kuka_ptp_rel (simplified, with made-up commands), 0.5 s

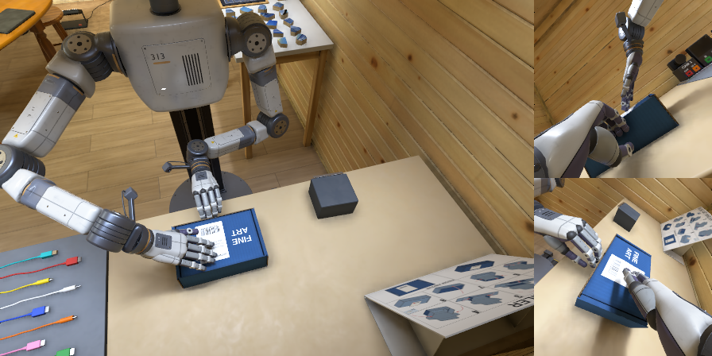R joints 67 39 -73 89 92 -70 -35, 541 -118 881, -9 -12 -99, 15 98 -14, 28, tips 55 104 74, 27 144 97, 0 150 105, -17 145 98, -40 123 85. L joints 3 14 -67 112 -74 -70 78, 428 -22 845, 76 0 -64, -64 0 -76, 19, tips 15 -30 124, 21 -64 125, 4 -64 125, -13 -64 121, -28 -66 109. Torso joints 687. Base. Camera 919 12 1646, -58 18 -80, 28 96 2

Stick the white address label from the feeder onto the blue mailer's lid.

R: PTP_REL {A1 -2.14, A2 4.56, A3 -0.14, A4 10.39, A5 -2.45, A6 1.42, A7 5.95}
R: GRIP(13.1)
R: SET_middle({middle_x 4.0, middle_y 2.8, middle_z -1.9})
L: PTP_REL {A1 -0.01, A2 0.02, A3 0.05, A4 -0.03, A5 0.03, A6 0.05, A7 0.06}
